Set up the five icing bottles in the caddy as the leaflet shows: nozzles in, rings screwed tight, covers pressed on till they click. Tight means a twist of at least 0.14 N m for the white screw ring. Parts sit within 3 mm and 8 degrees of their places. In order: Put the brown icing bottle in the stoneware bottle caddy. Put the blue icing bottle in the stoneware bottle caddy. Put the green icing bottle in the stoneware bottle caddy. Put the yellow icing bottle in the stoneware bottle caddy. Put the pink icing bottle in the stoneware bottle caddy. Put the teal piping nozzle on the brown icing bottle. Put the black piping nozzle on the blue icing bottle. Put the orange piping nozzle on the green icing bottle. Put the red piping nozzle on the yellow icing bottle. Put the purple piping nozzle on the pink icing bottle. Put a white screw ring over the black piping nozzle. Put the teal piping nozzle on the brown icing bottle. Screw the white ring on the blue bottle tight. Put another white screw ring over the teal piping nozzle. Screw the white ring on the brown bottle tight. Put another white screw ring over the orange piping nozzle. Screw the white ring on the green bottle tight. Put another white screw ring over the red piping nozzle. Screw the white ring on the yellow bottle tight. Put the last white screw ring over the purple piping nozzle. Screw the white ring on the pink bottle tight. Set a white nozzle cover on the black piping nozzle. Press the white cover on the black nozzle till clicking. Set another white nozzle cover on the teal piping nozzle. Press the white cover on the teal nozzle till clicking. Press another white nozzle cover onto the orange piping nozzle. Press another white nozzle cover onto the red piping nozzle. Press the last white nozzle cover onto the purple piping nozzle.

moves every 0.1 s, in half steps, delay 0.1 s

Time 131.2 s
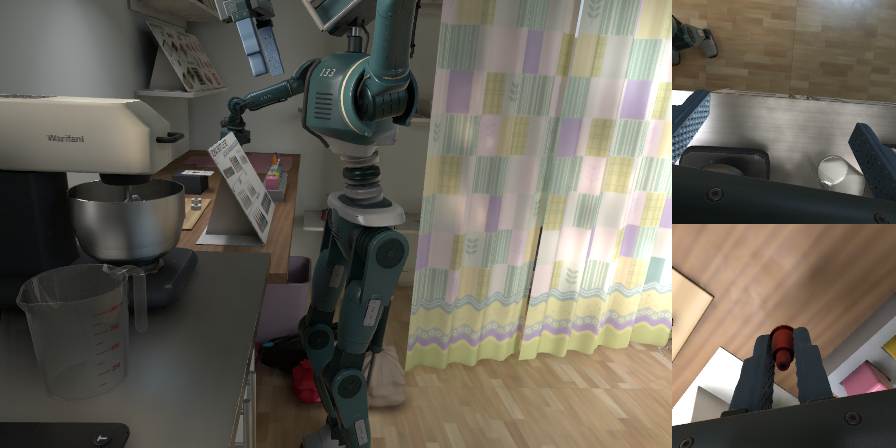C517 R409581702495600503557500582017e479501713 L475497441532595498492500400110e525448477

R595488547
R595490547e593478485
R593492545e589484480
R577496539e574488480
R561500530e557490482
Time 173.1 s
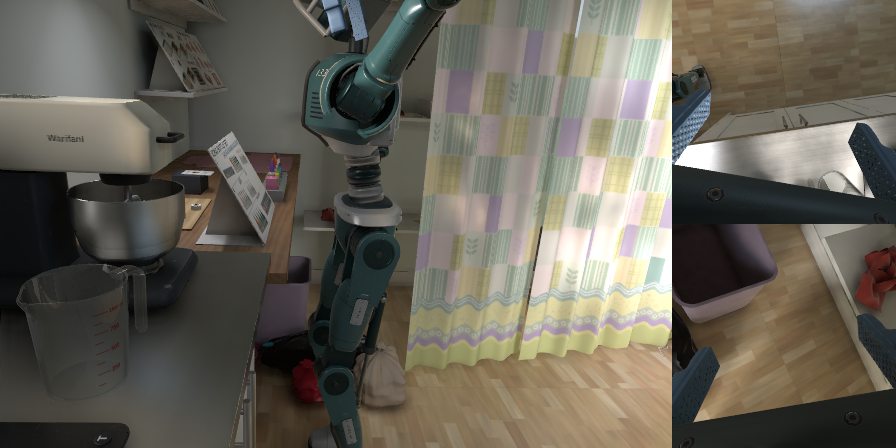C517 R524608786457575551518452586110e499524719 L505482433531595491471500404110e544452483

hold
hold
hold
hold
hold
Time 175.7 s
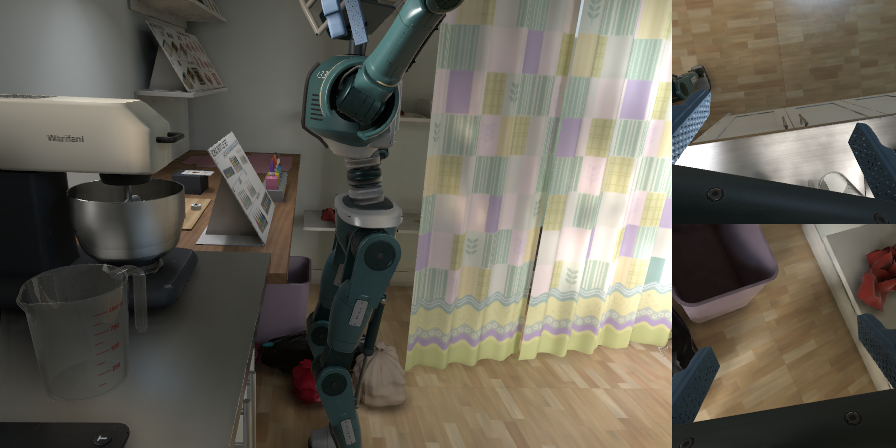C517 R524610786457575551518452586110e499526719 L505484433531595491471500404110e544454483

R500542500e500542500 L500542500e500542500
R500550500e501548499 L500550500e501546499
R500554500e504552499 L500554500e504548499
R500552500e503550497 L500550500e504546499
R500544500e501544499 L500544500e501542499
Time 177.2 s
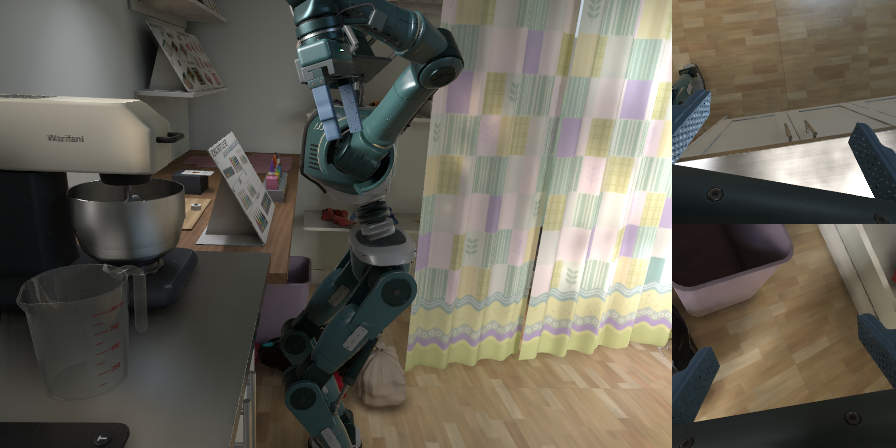C517 R524644786457575551518452586110e500560719 L505518433531595491471500404110e544487483

R500540500e500540500 L500540500e499542501
R500542500e500542500 L500542500e500544500
R500542500e500542500 L500542500e500542500
R500542500e500542500 L500542500e500542500
R500544500e500544500 L500544500e500542500
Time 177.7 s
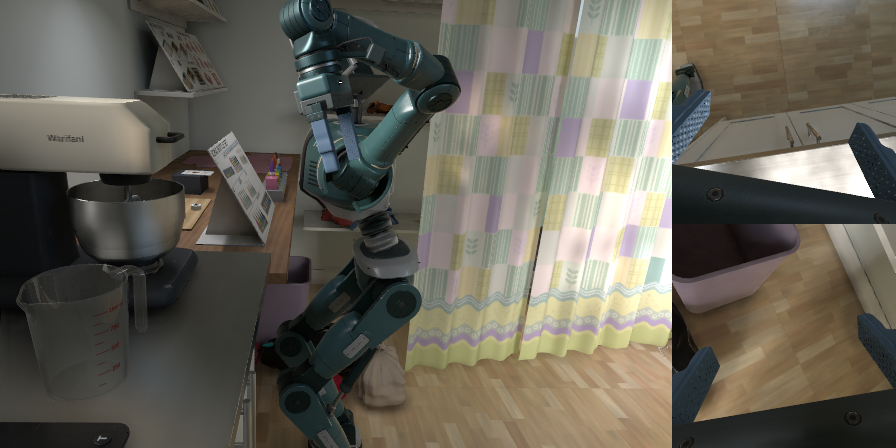C517 R524655786457575551518452586110e500571719 L505529433531595491471500404110e544498483

R500540500e500542500 L500540500e500542500
R500540500e500540500 L500540500e500540500
R500540500e500540500 L500540500e500540500
R500540500e500540500 L500540500e500540500
R500540500e500540500 L500540500e500540500
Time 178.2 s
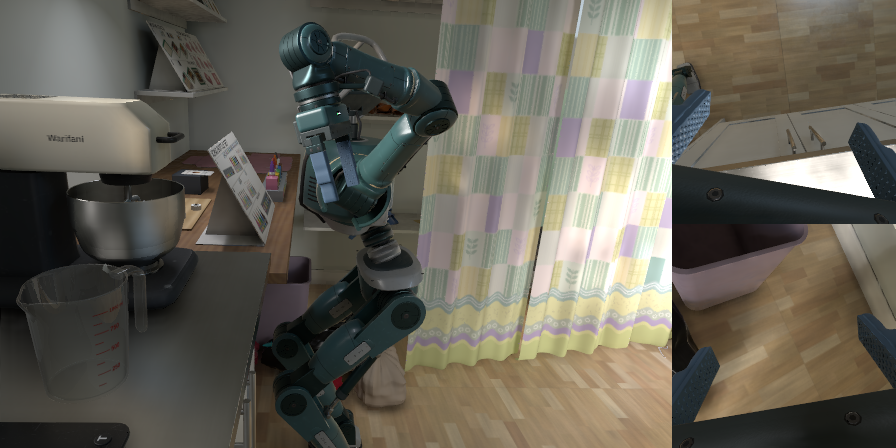C517 R524666786457575551518452586110e500582719 L505540433531595491471500404110e544509483

R500540500e500540500 L500540500e500540500
R500540500e500540500 L500540500e500540500
R500538500e500538500 L500538500e500540500
R500538500e499538501 L500538500e499540501
R500534500e496536501 L500534500e497540503
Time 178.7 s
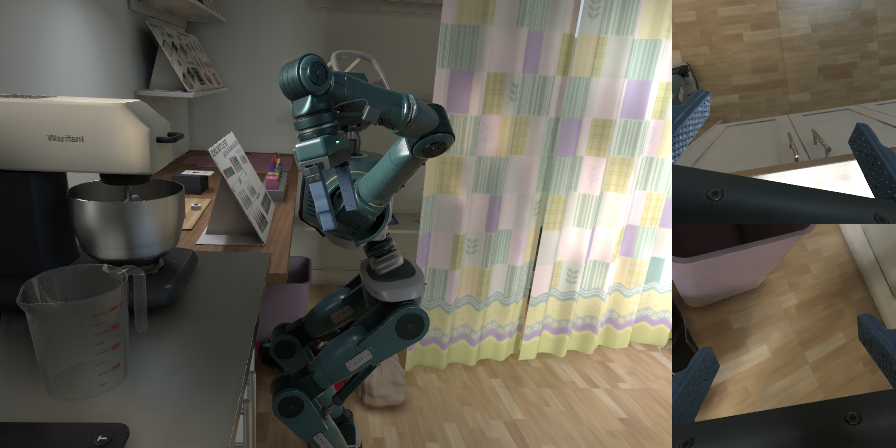C517 R524676786457575551518452586110e500592719 L505550433531595491471500404110e544520483

R500528500e494532502 L500528500e496536501
R499518501e496522501 L500518500e497524500
R500510500 L500510500e499510501
hold
hold
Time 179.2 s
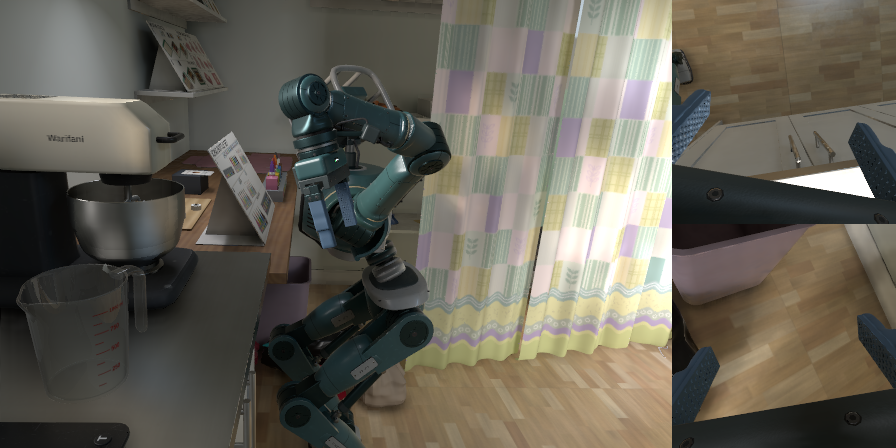C517 R524682786457575551518452586110e499599719 L505556433531595491471500404110e544527484

L500502500
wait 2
R500504500 L500504500
R500512500e500510500 L500512500e501512499
R500524500e500522500 L500524500e500524500
R500534500e500534500 L500534500e499536501
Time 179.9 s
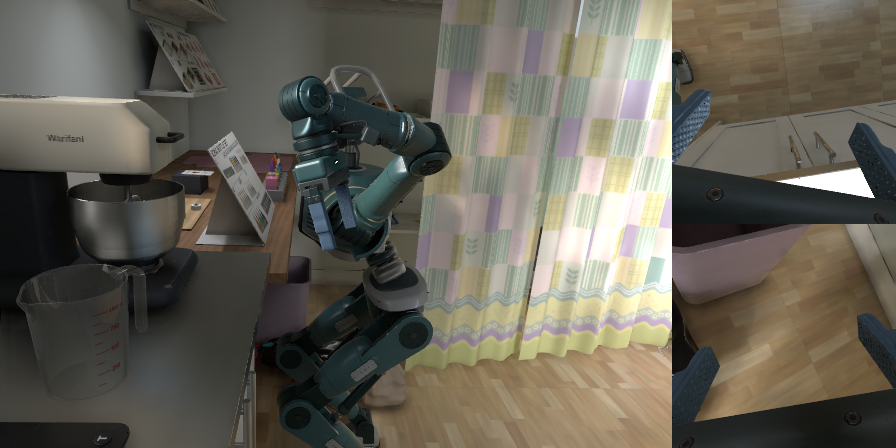C517 R524684786457575551518452586110e499600719 L505558433531595491471500404110e544528483

R499544501e500542500 L500544500e500542500
R499554501e504550499 L500554500e503548497
R500552500e503550497 L500552500e503548497
R500548500e501548499 L500548500e501546499
R500544500e500544500 L500544500e500544500
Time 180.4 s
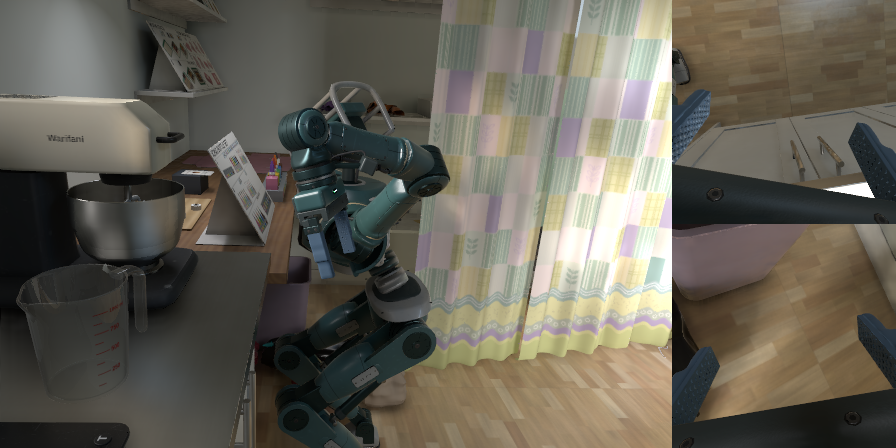C517 R524696786457575551518452586110e500611719 L505570433531595491471500404110e544539483

R500546500e500544500 L500544500e500544500
R500544500e500544500 L500544500e500544500
R500542500e499542501 L500542500e500542500
R500542500e500542500 L500542500e500542500
R500542500e500542500 L500542500e500542500
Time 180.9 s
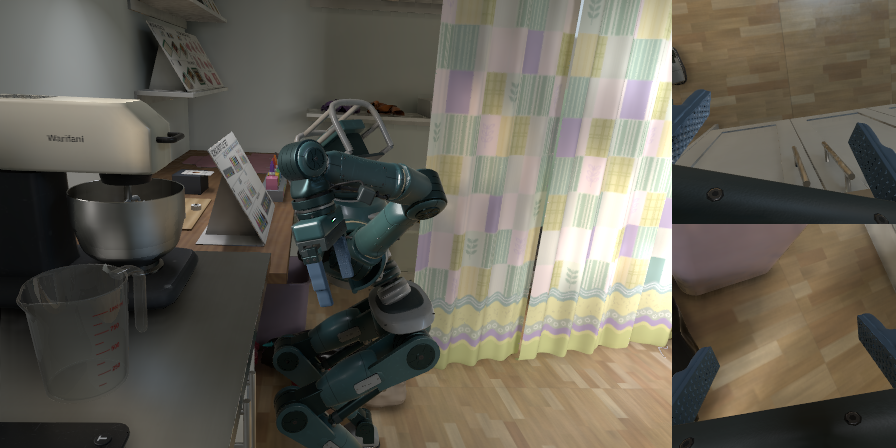C517 R524707786457575551518452586110e500623719 L505581433531595491471500404110e544550483

R500542500e500542500 L500542500e500542500
R501542499e500542500 L500542500e500542500
R500542500e500542500 L500542500e500542500
R500540500e500542500 L500540500e500542500
R500540500e500542500 L500540500e500542500
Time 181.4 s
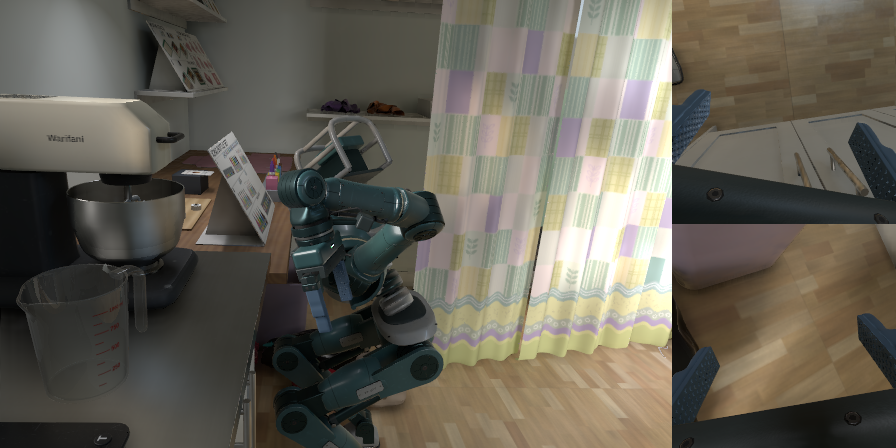C517 R524718786457575551518452586110e500634719 L505592433531595491471500404110e544562483

R500540500e500540500 L500540500e500540500
R500538500e499538501 L500538500e499540501
R500528500e494530502 L500528500e494536502
R500514500 L500514500
hold
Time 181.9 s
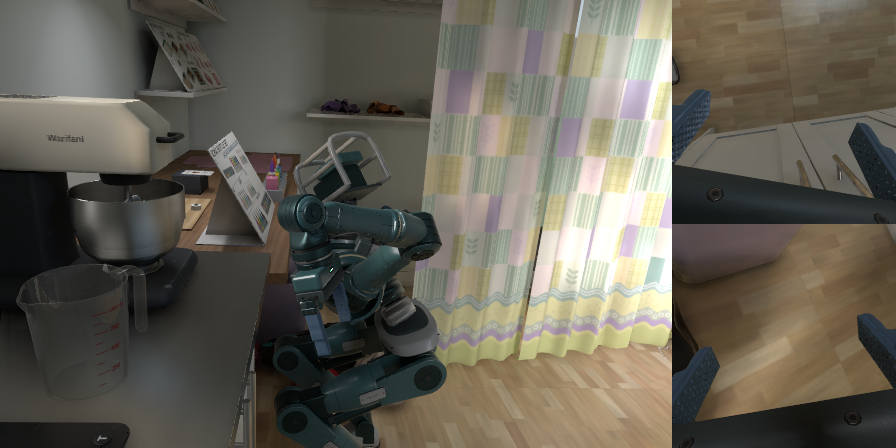C517 R524728786457575551518452586110e500644719 L505602433531595491471500404110e544572483

L500500500
hold
hold
R499500499500500500460
R493504495503500500460
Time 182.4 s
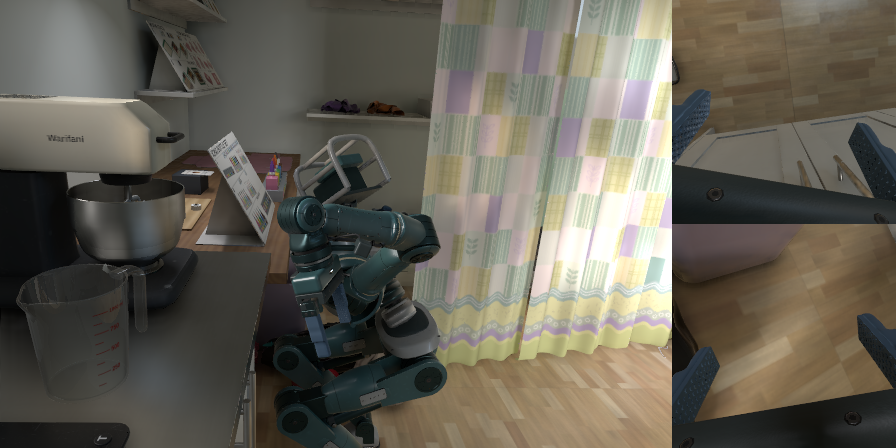C517 R524728786457575551518452586110e499645719 L505602433531595491471500404110e544573484

R488506492504502502460
R478512484505502503460
R472514477507504505461
R461518468508504503500
R454520458508504503500
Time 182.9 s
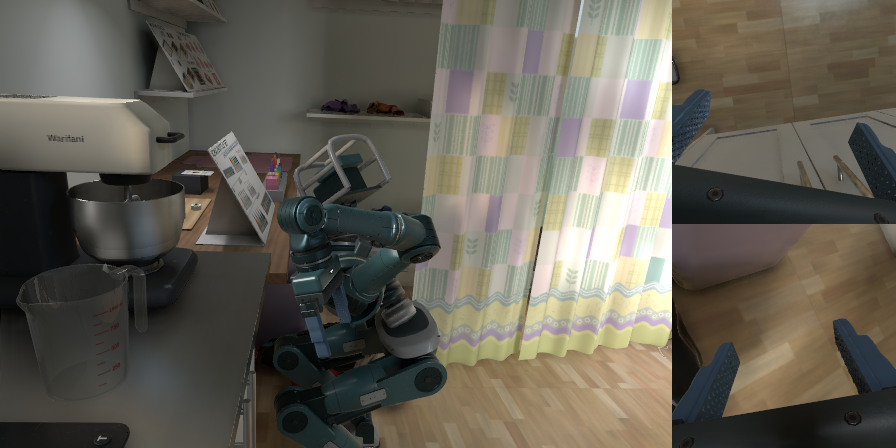C517 R520730783457572554520449584071e497643720 L505602433531595491471500404110e544573483

R449522452508504503500
R451522450507504505500
R451522447505502503500
R449520446505502503500
R450522443
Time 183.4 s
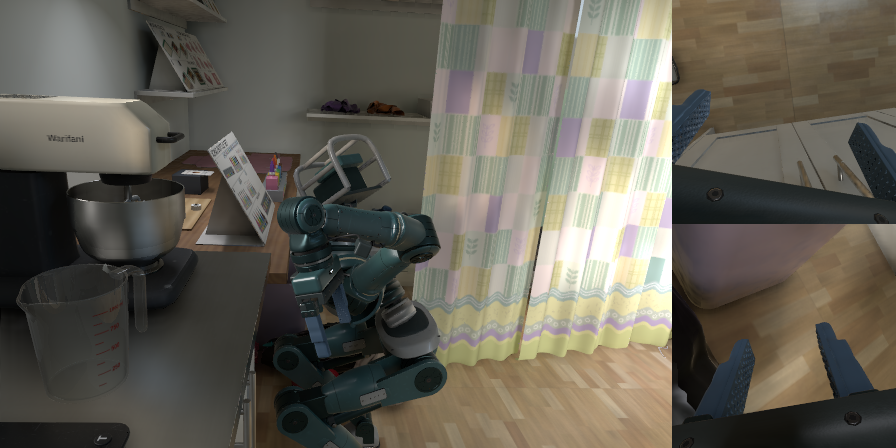C517 R507736771457566561525444579050e492638720 L505602433531595491471500404110e544573483

R448522442503500500500
R447522443
R447522443
R447524443
R447526443497500500500
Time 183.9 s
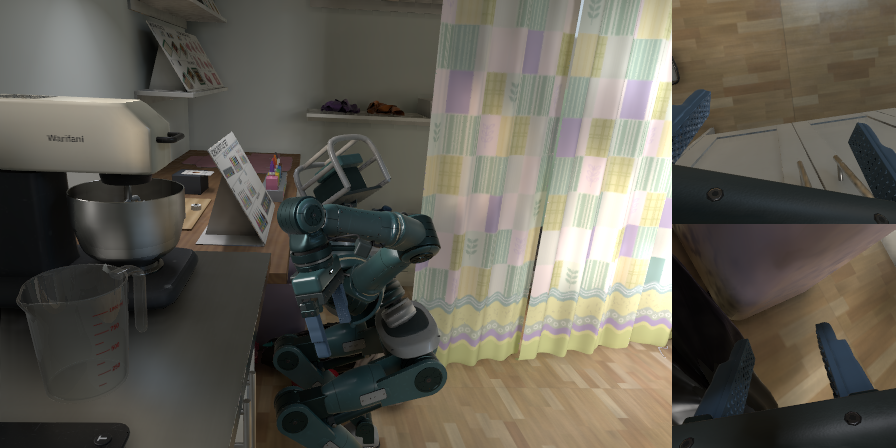C517 R494741756457565563526442577050e489636720 L505602433531595491471500404110e544573483

R445528444496500498500
R445528447495498497500
R442528450493498495500
R443528454493498495500
R443532457490496495500
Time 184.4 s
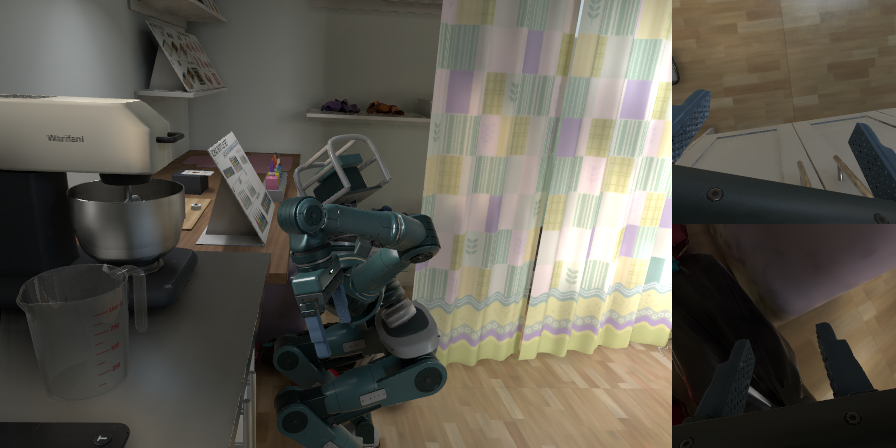C517 R479748742458568561524444579050e488639720 L505602433531595491471500404110e544573483

R443534462490496495500
R444534470490496495500
R446534473489496494500
R456528480490496495500
R465522488492498497500
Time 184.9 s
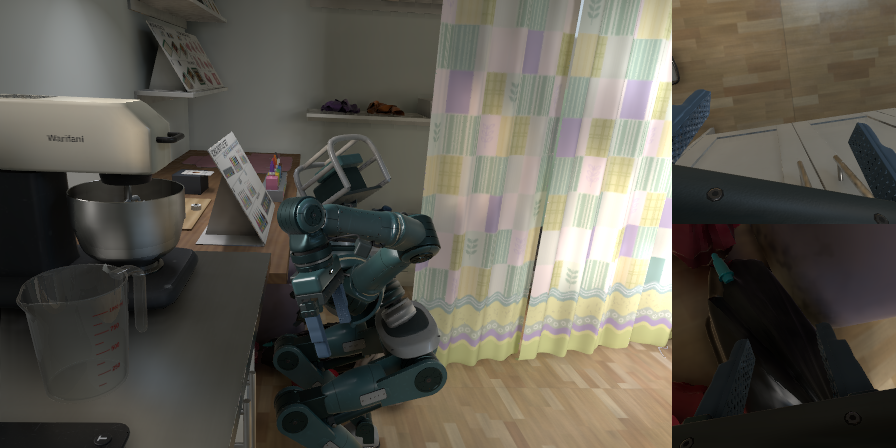C517 R464757733460574553519450584050e486643719 L505602433531595491471500404110e544573483

R476518491495498497500
R482512495496498498500
R492506497
R497502500499500499500
hold
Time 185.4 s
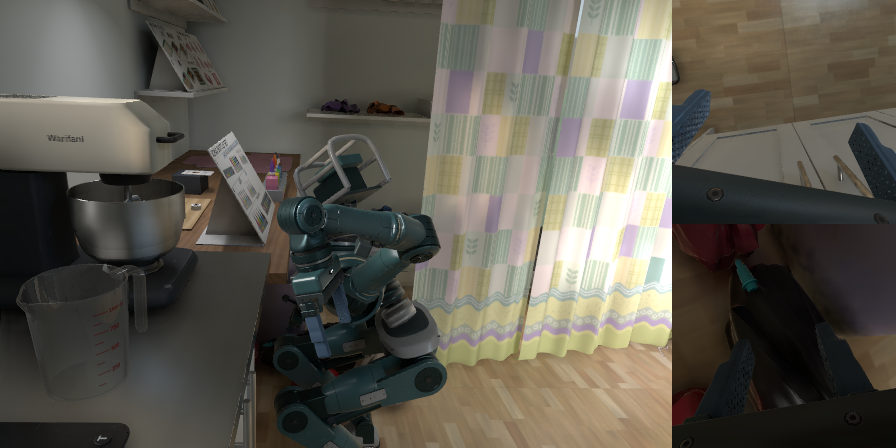C517 R458761730460578549516454587050e486645718 L505602433531595491471500404110e544573483

hold
R496502501500498500490
R489506502499496499500
R479510503495494497500
R471514504492494497500
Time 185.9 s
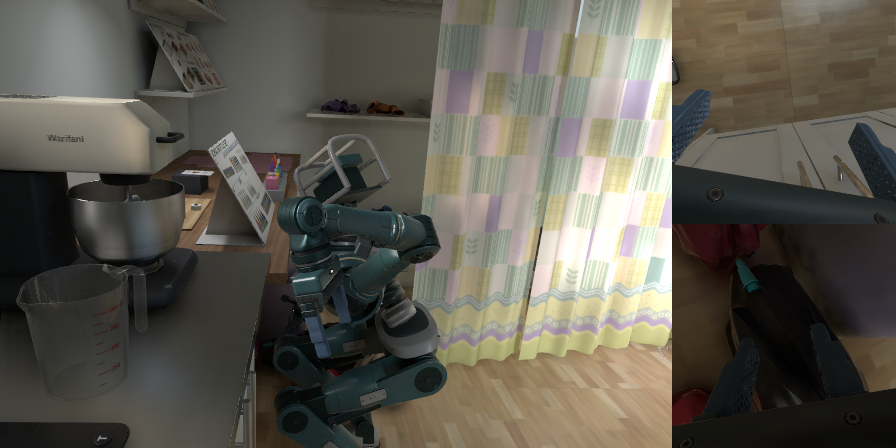C517 R457762731461578548515454587040e485645718 L505602433531595491471500404110e544573483

R464520508490492495500
R461524508489488494500
R461526508489488494500
R466528506489488494500
R468532507489488494500
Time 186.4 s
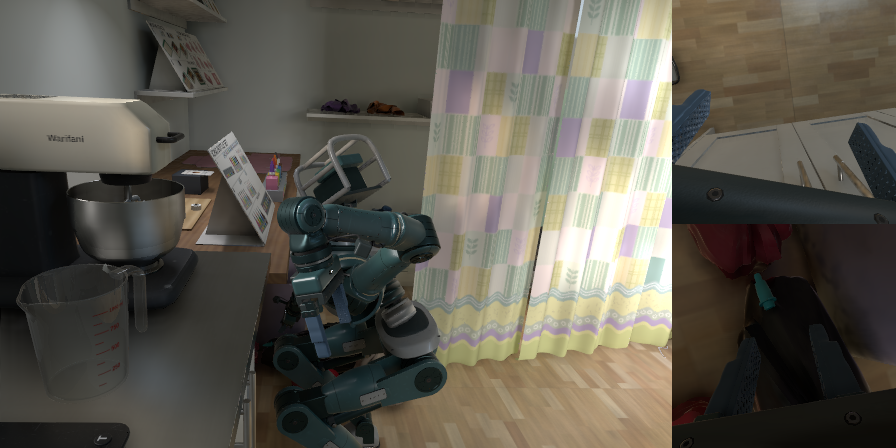C517 R448767733461584538505461592040e484648717 L505602433531595491471500404110e544573483

R473536508489488494500
R475536508489488494500
R477536507490490495500
R481532506492492497500
R488528505495494497500
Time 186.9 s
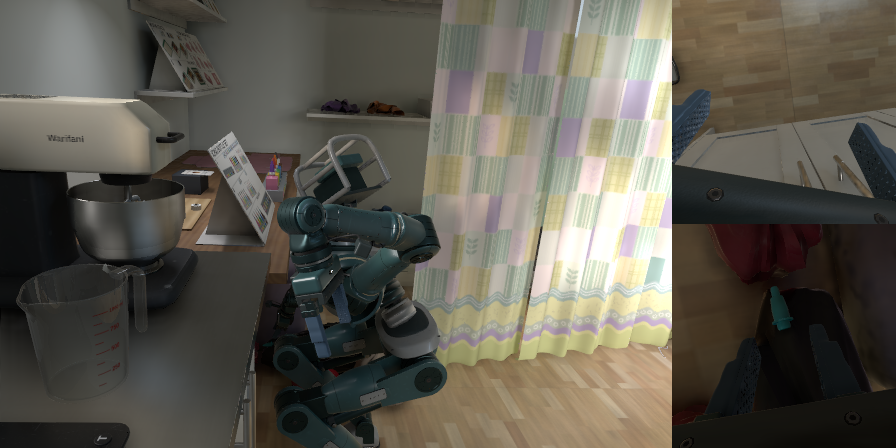C517 R441776735462589525493470595040e482656714 L505602433531595491471500404110e544573483

R493520504496496498500
R496512504496496498500
R500506503
hold
hold
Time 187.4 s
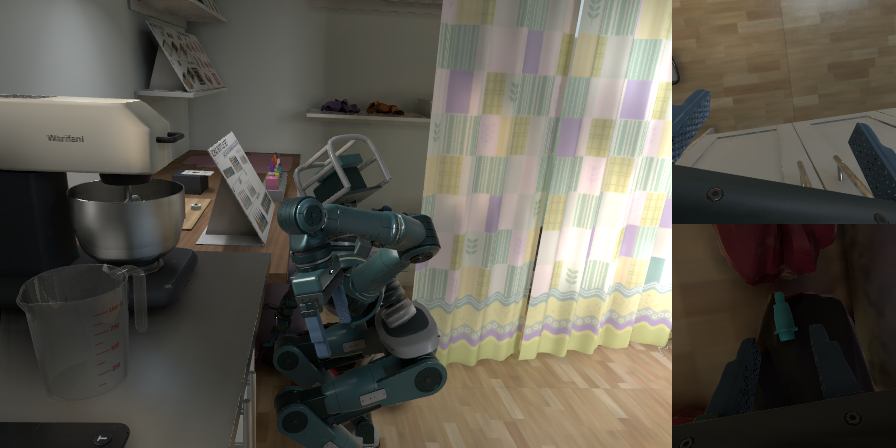C517 R439781736463591520489475596040e483661712 L505602433531595491471500404110e544573483

hold
R497504500500500500491
R493508501499500499500
R487516503496502498500
R486520505496502498500
R486522505496502498500
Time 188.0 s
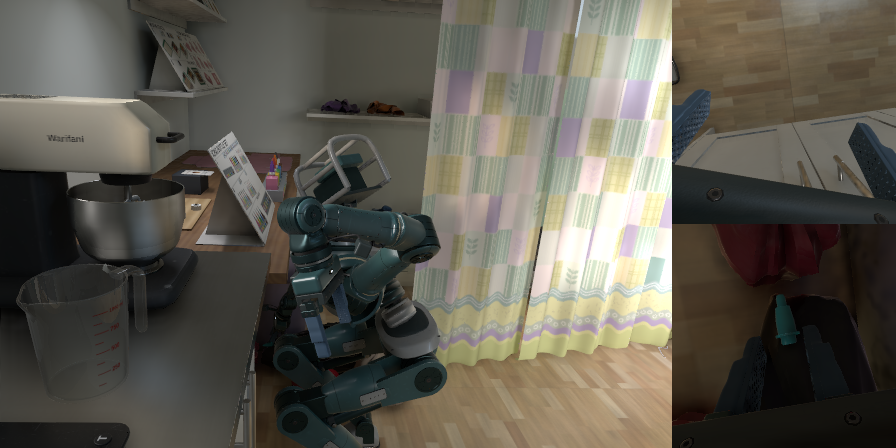C517 R437783736464591519489476596031e482664710 L505603433531595491471500404110e544573483

R486518505496502498500
R493514504496502498500
R496508501
R499504501
hold
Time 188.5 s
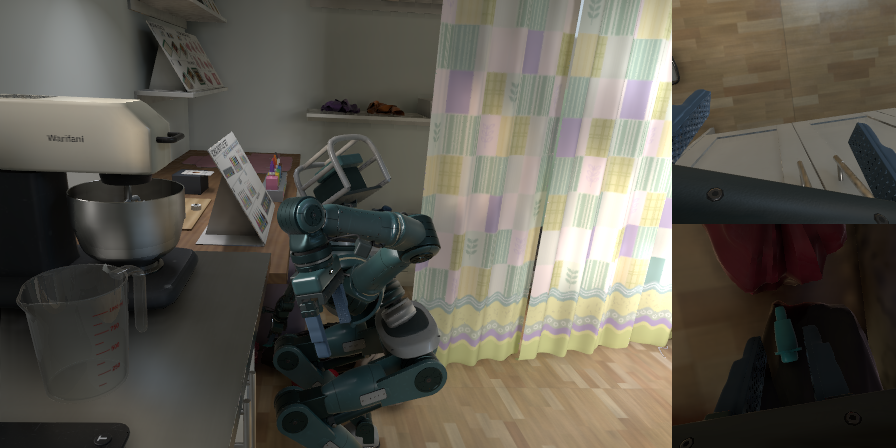C517 R435787737466593516490480597031e481670706 L505602433531595491471500404110e544573483

hold
R500500500
hold
R499504501
R497510503
R496512501
R496512501
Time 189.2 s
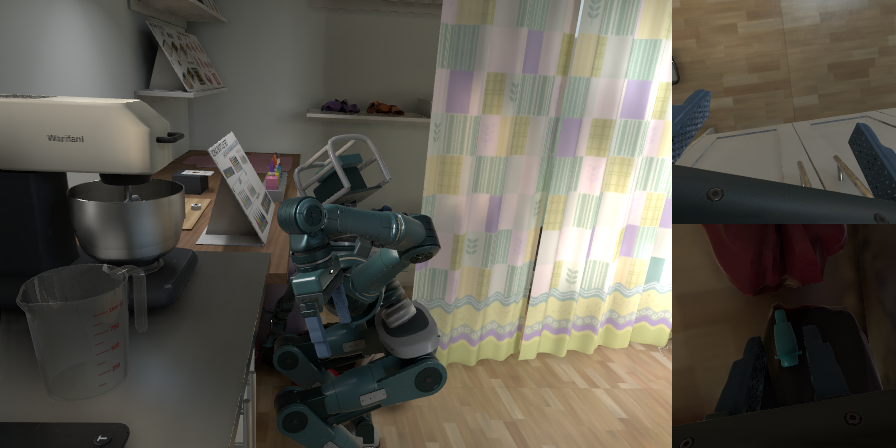C517 R434788738466592516490479597031e481672705 L505602433531595491471500404110e544573484

R494510502
R496512501
R496510504
R499510501
R499506501
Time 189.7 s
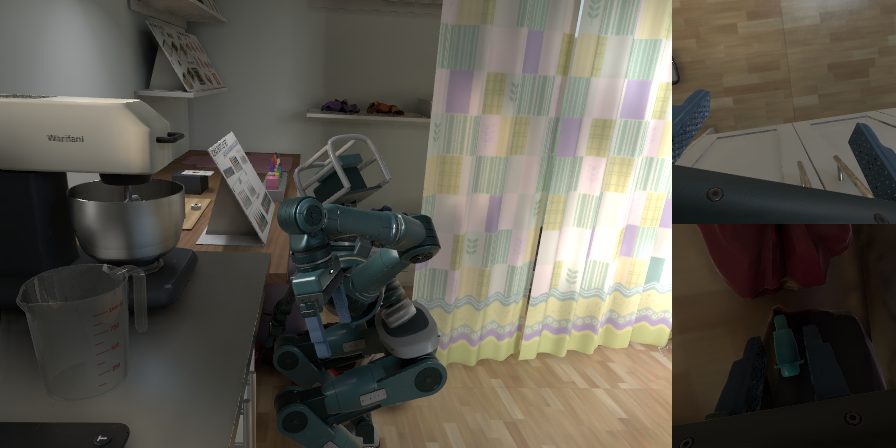C517 R433791738466593516490480597031e480677701 L505602433531595491471500404110e544573483

R497506500
R497504503
R499504501
hold
hold
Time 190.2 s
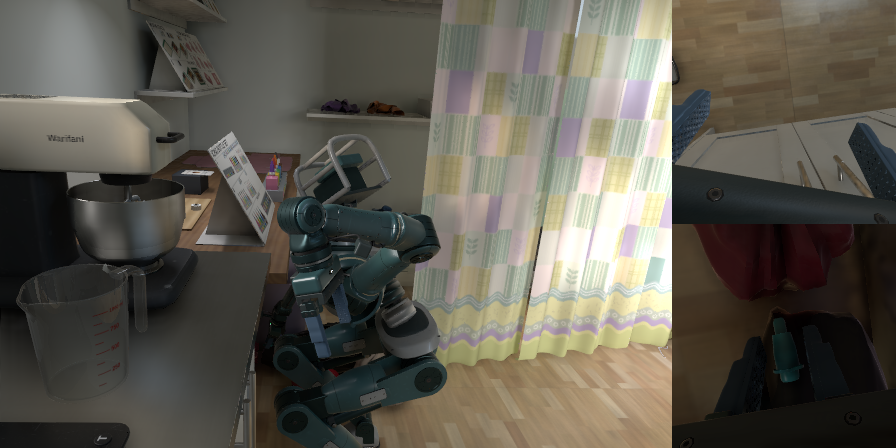C517 R433793738466593516490480597031e480680698 L505602433531595491471500404110e544573483

R500500500
R503500500500500500477
hold
hold
hold
hold
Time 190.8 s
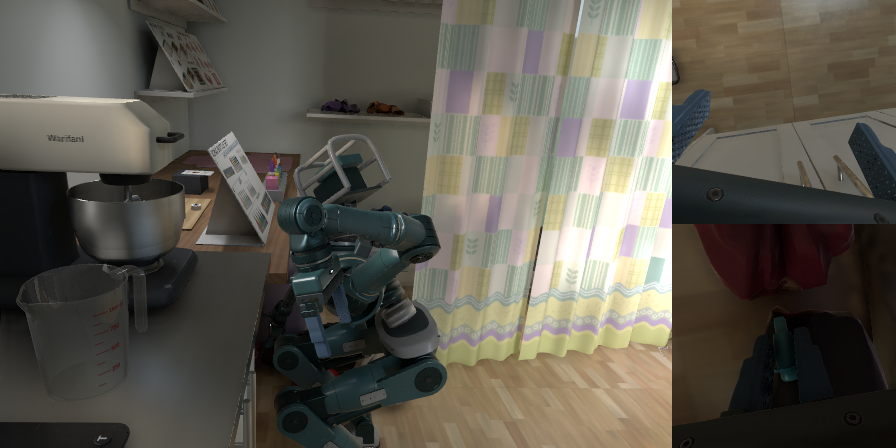C517 R433793738466593516490480597017e480680698 L505602433531595491471500404110e544573484

hold
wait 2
R500494500
R503488497
R507478496
R512470495
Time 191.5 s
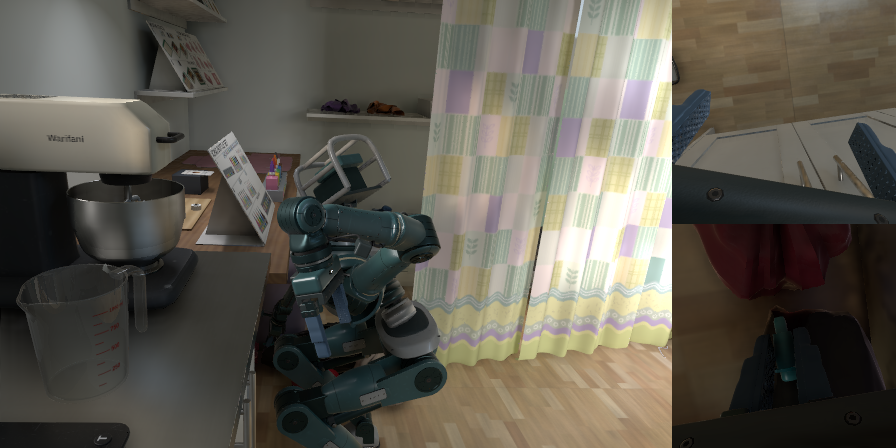C517 R433791738466593516490479597017e480678700 L505602433531595491471500404110e544573483

R514462495
R516458491
R515462492499500499500
R512470495
R511480498
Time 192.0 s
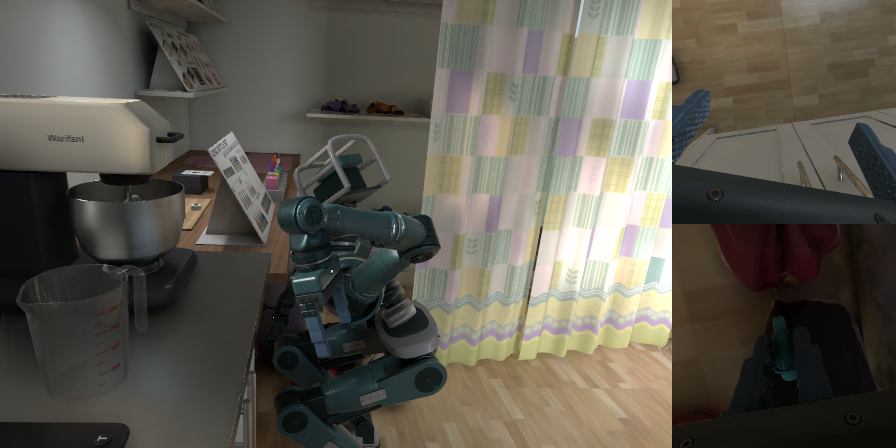C517 R436781736465592516490479597017e481663710 L505602433531595491471500404110e544573484

R508486501
R501492499
hold
hold
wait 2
R506494498501500501500
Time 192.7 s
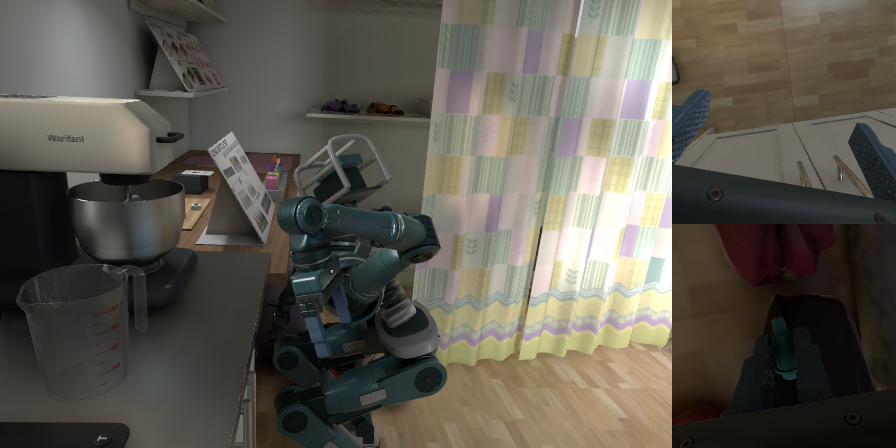C517 R438779736466593516490480597017e481658713 L505602433531595491471500404110e544573484

R516486494505502503500
R527474492510504505500e493464514
R540466488514506507500
R553456491516510510500
R564450491519514510500
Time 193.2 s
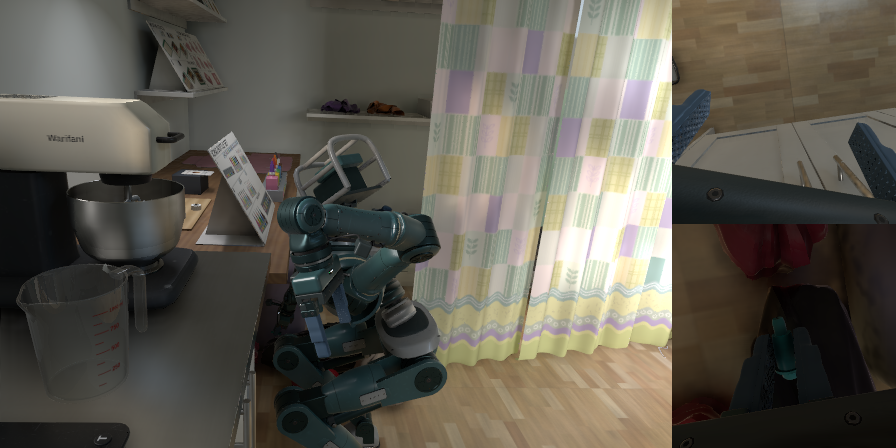C517 R443774734463590523493473596017e480652715 L505602433531595491471500404110e544573484

R567448497521514511500
R566450503522514513500
R566452508522516513500
R566454514521516511500
R565456522518514511500
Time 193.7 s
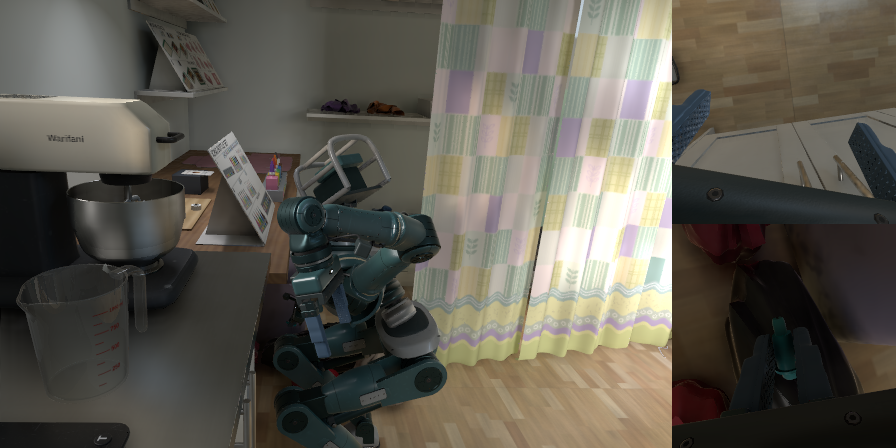C517 R460761734459580544509456589017e485642719 L505602433531595491471500404110e544573484

R564458527515512511500
R562462531514510509500
R559464536512508508500
R558468542511506506500
R557472546508504503500
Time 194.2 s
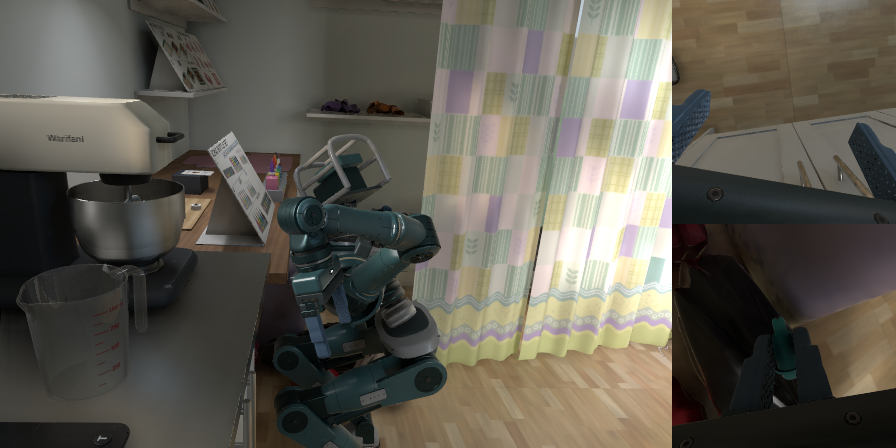C517 R475751740458570557521446582017e487639720 L505602433531595491471500404110e544573484

R552474550505504503500
R552474553504502502500
R553476554
R552478556501500501500
R550478557
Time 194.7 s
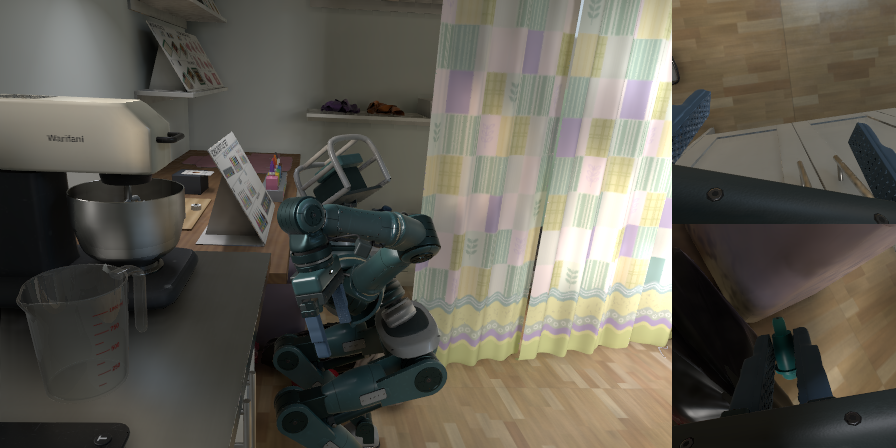C517 R491743754457565562525442578017e489636720 L505602433531595491471500404110e544573483

R552480556
R551480554499500499500
R549480555497498500500
R549480555496498498500
R551480554495498497500
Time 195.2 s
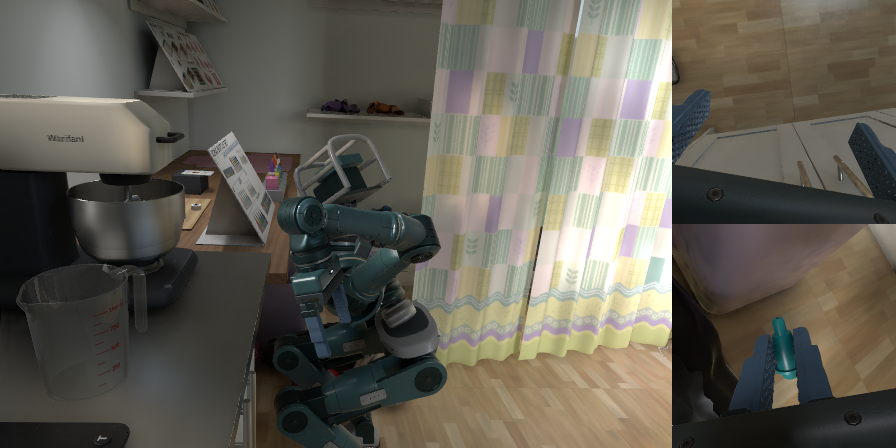C517 R504737768456566561525443578017e491638720 L505602433531595491471500404110e544573483

R549480550493498495500
R547480547493496495500
R544480544493496495500
R540480539492496497500
R534484529492498497500
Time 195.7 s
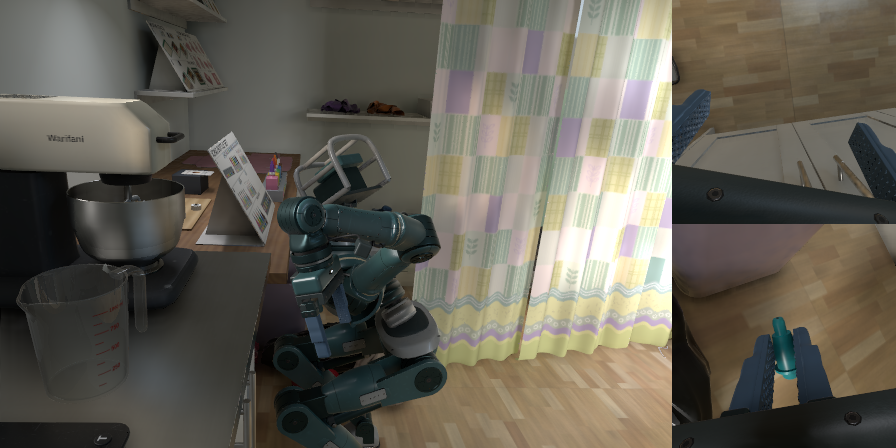C517 R516732780457570556521447582017e495642720 L505602433531595491471500404110e544573483

R529488520495498497500
R520490514497498497500
R514494509497498497500
hold
hold
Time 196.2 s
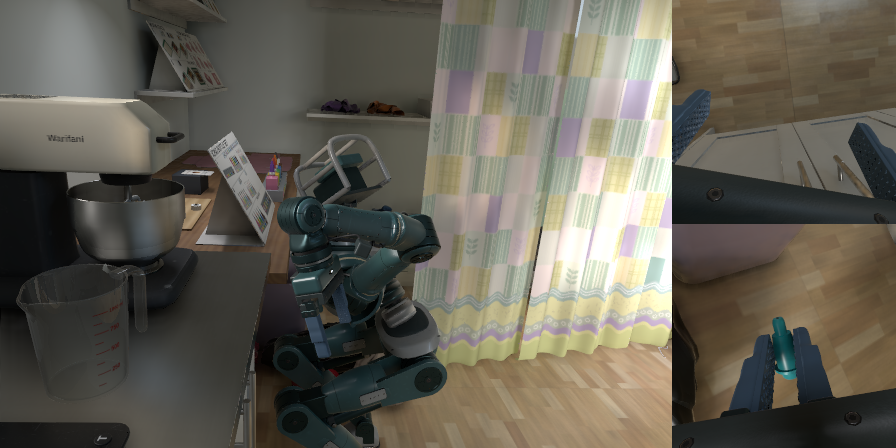C517 R523729787458575551517452586017e499645719 L505602433531595491471500404110e544573483

hold
R499498501 L500498500
R499492501 L500494500
R500486500e499494499 L500488500e500488500
R500480500e500486497 L500480500e501478499
